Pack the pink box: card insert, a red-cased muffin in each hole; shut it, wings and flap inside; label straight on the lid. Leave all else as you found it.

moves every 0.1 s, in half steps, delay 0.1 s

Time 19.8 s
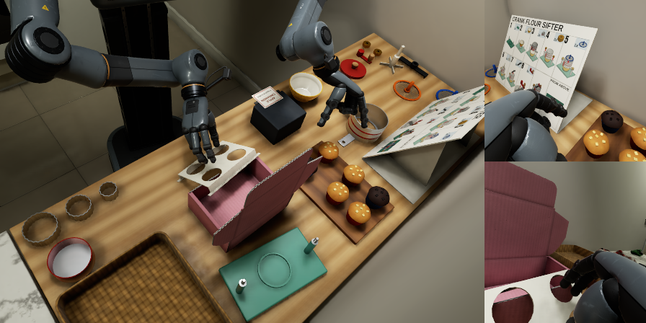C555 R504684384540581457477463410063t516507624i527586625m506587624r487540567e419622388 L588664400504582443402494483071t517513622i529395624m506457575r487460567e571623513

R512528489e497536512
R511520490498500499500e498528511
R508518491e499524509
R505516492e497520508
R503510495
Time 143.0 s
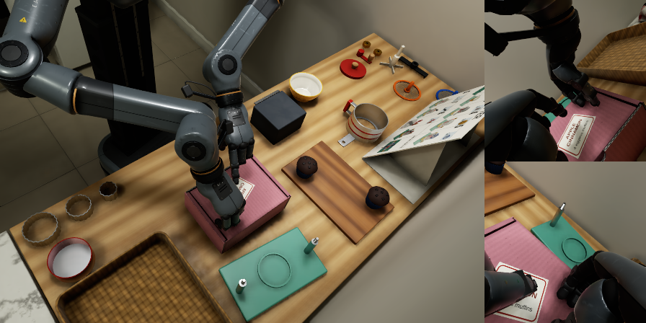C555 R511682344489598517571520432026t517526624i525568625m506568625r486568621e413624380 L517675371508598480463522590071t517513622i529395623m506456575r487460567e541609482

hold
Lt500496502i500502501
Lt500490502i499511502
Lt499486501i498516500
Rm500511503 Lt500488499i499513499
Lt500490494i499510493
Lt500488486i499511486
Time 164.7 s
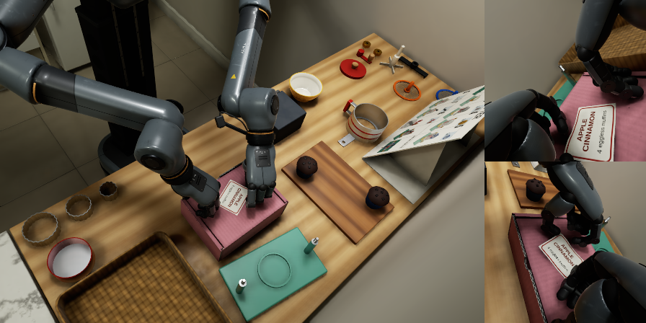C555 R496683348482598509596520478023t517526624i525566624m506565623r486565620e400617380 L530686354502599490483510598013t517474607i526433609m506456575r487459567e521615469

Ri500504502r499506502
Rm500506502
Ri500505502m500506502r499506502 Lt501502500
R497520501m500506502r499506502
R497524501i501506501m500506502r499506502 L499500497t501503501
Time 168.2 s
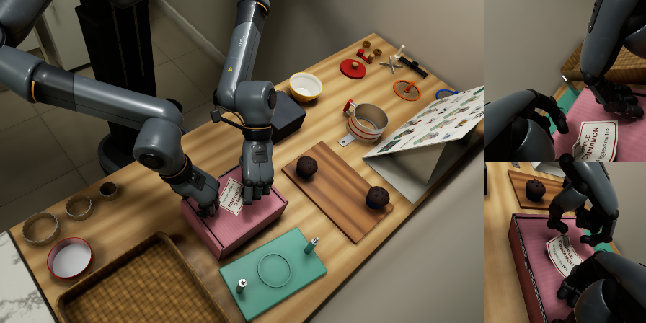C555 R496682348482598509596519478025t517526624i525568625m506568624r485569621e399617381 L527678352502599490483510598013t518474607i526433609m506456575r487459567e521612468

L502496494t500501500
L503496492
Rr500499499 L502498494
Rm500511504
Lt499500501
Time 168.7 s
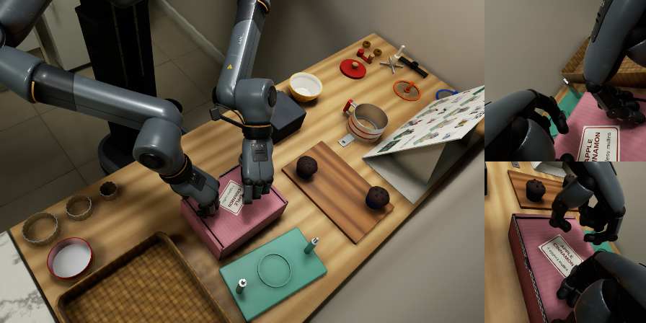C555 R496682348482598509596519478025t517526624i525568625m506568624r485569621e399617381 L526677352502599490483510598014t518475607i526433609m506456575r487459567e521611468

hold
hold
Rm500512504 L504518508500496500500
L505532522500494500500
L504538527502496501500e536500521
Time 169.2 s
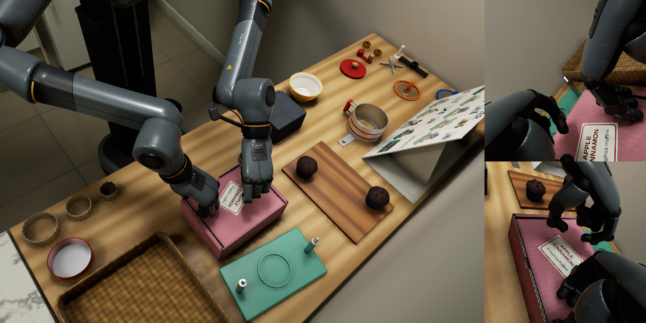C555 R496682348482598509596519478026t517526624i525568625m506568625r486568621e399617381 L527680355502599490481511598014t517475608i526433609m506456575r487459567e525611470

L503534521502496501500e523498513
L501530510
L502528501
L502524497
L503522495
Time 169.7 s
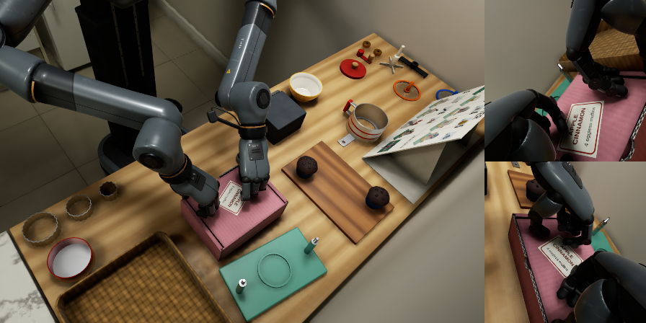C555 R496682348482598509596519478026t517526624i525568625m506568625r486568621e399617381 L527687358502599490479510597014t517475607i526433609m506456575r487459567e527612472

Ri501511501 L502518494
L501520491
Rm500511503 L499522487
Ri501508501 L498522484
L497520483
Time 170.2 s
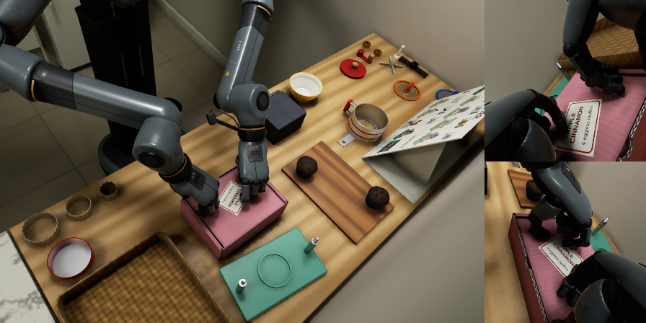C555 R495682349482598508596519478027t517526624i526570625m506569625r486568621e399617381 L526687358502599490479510597013t516474606i526433609m506456575r487459567e525614471

Ri501507501 L497520483t501501502
Ri501506501m500510503 L497520483t502501503
L497520483
Lt503501503
Ri500505501
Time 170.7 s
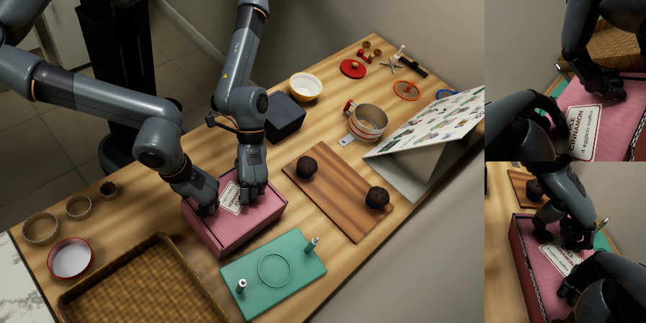C555 R495682349482598508596519478027t517526623i526570625m506569625r486568621e399617381 L526687356502600490479510597013t516474606i526433609m506456575r487459567e522615469

Rm500510503 Lt503501503
Ri500504501 Lt503501504
Rm500510503 L498520492
L497512493500500500500
Ri500504501m500510503 L498506496499500497500
L496500499500500493500t502502503
Ri500504501 L496498507499498490500
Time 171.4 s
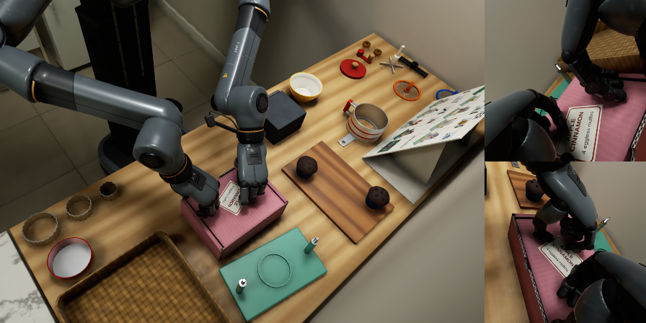C555 R496682348482598509596519478026t517526623i525568625m506567624r486568621e399617381 L525686356504599490479510597013t518473609i526433609m506456575r487459567e524613470

L493500514499498487500
L492504519500500488500t499501499
L495512511502500494500t498500498
R497526501 L502520504t498499497
L501524498e496508499
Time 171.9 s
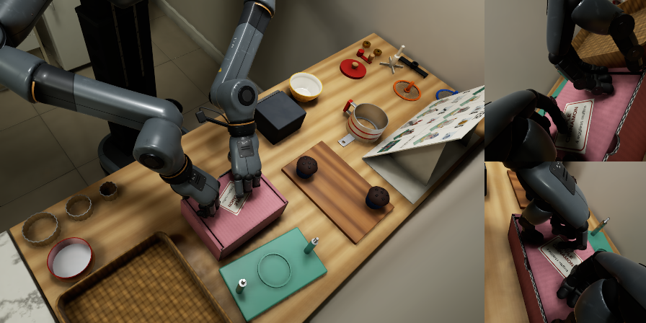C555 R496682348482598509596519478026t517526624i525568625m506567624r486568621e399617381 L524686360513599490479512597014t518475609i526433609m506456575r487459567e528612472

Rm500511503 L501526496e491508496
Rm500511503 L501526491
Ri500503501 L500526488
L500526486
Ri500502501 L498524484t501501503
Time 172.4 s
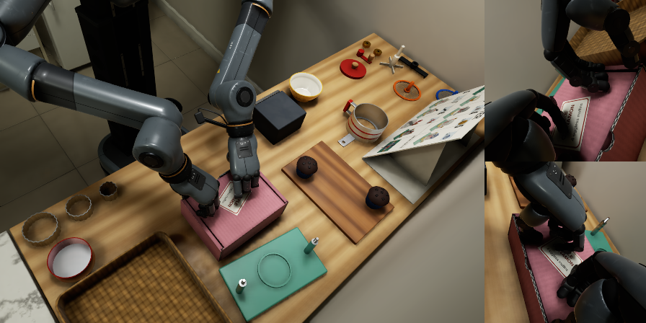C555 R496682349482598508596519478027t517526624i526569625m506569625r486568621e400617381 L523687360512599490479512597013t516474605i526433609m506456575r487459567e527612471

L498524484t502502503
L498524484i500500501
Rm500509503 L498524484t503502504e486528496
Ri500502500 L497526483e486532500
L497526483t504502504
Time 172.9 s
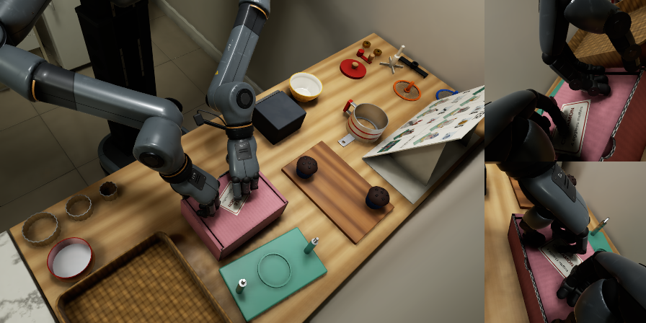C555 R496682349483598508596519478026t517526624i525568625m506569625r486568621e400617380 L523687359513599491479512597013t515474606i526433609m506456575r487459567e525614471

L497526483t504502504
L494528484t505502504
L494528484
Rm500508503 L494530484t506500503
Lt507499503
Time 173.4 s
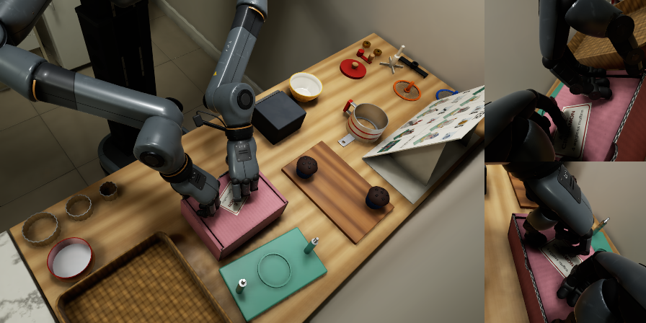C555 R496682349482598508596519478026t517526624i525569625m506569625r486568621e400617380 L523686358513599491479511597016t515477608i526433609m506456575r487459567e523615470

hold
Ri500501500 Lt508497502
hold
L491530485t508496502
L489530483t509495502
Ri500501501m500507503 L489530481t509494501
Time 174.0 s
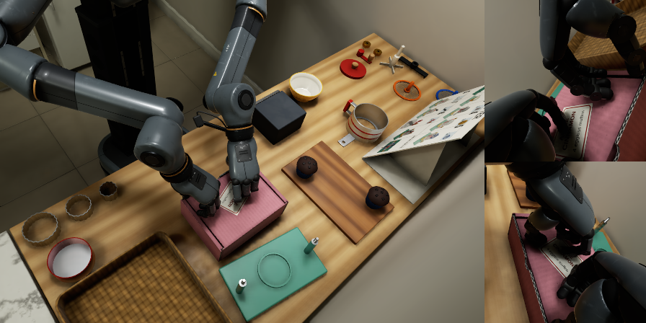C555 R496682349482598508596519478026t517526624i525569625m506569625r486568621e400617380 L523686358513599491480511597017t516478608i526433609m506456575r487459567e523615470

L487530480t509493500
Lt509492500
Lt509491499
Lt508492499
hold
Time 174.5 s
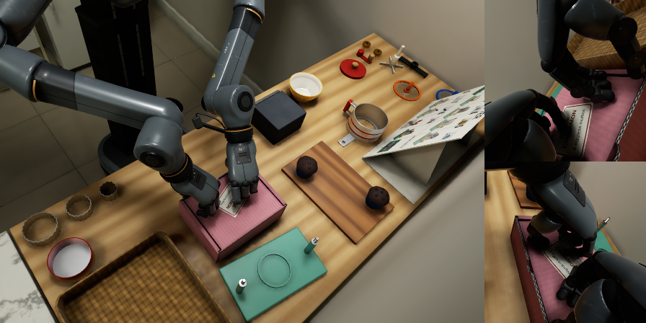C555 R496682349482598508596519478025t517526624i525567625m506568624r486568621e400617380 L522687357513599491480511597015t517476607i526433609m506456575r487459567e521615469

L492526487t508492499
Ri500504500m500509503 L492522490
L494520491
L494516494t506493500
Ri500505501 L496512495i500500499
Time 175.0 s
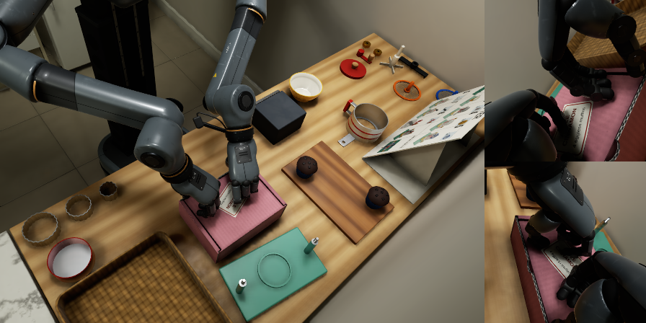C555 R496683349482598508596519478024t517526624i525566624m506567624r486568621e400617381 L523687358512599491480512597012t520473606i526433609m506456575r487459567e523615470

Rm500510504 L497508493t504495500
L497504491t503496500
Ri501506501m500511504 L497502491
L497500493t501497500
L497498493
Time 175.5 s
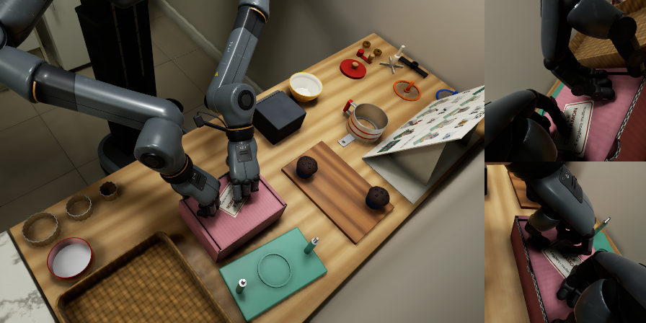C555 R496683349482598508596519478025t517526624i525567624m506567624r486568621e399617381 L523686358512599490480512597011t521472608i526433608m506456575r487459567e525614471

Ri501506502 L497498491t500498499
R498524499i501507502m500512505 L497498491t500499499
L498498492t499499499
hold
Rm500513504 Lt499499500
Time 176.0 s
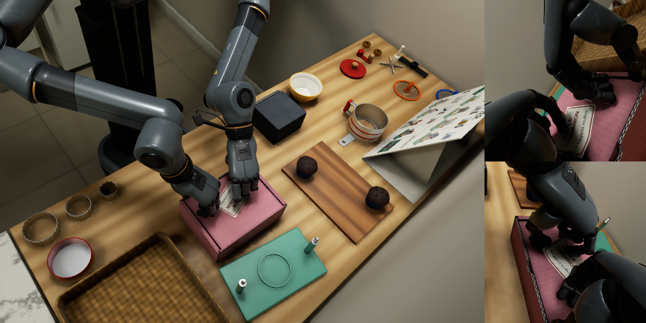C555 R496682349482598509596519478025t517526624i525567625m506567624r486568621e400617381 L522685357512599490480512597012t519473607i526433608m506456575r487459567e525614471

Lt499500500
Ri501508501 L502504494
hold
Rm500514504 Lt499501500
L503504495
Ri501508502 L502500494500502500500
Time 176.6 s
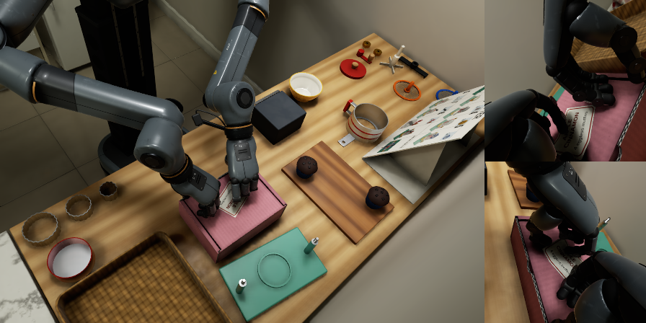C555 R496682349482598509596519478025t517526624i525567624m506567624r486568621e400617380 L522685357512599490480512597012t518473608i526433608m506456575r487459567e525614470

L501498491
Rm500515504 L501498491500502500500t499501500
R498526499 L501498491
R498526499i501509501m500515504 L501498491t499501500
L501498491
